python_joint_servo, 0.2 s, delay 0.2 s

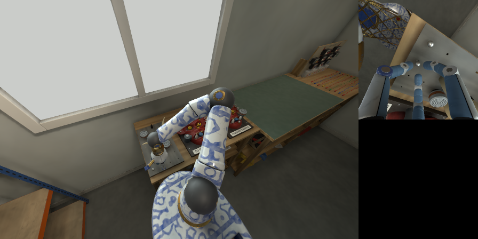R joints -126 -55 -103 143 -77 55 84, 335 54 904, 1 0 -100, 100 -6 1, 26, tips 0 -21 147, 18 10 146, -18 10 146. Torso joints 586. Base. Camera 10 112 1611, 60 -34 -72, -49 -87 0
arm.servo_j([-2.195, -0.958, -1.798, 2.499, -1.338, 0.965, 1.466])
arm.gripper.move(0.026)
arm.move_thumb(0.000, -0.021, 0.147)
arm.move_index(0.018, 0.010, 0.146)
arm.move_middle(-0.018, 0.010, 0.146)
torso.move(0.586)
base.move(0.000, 0.000, 0.000)

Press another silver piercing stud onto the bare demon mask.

arm.servo_j([-2.206, -0.965, -1.814, 2.500, -1.354, 0.958, 1.478])
arm.move_index(0.018, 0.010, 0.147)
arm.move_middle(-0.017, 0.010, 0.147)
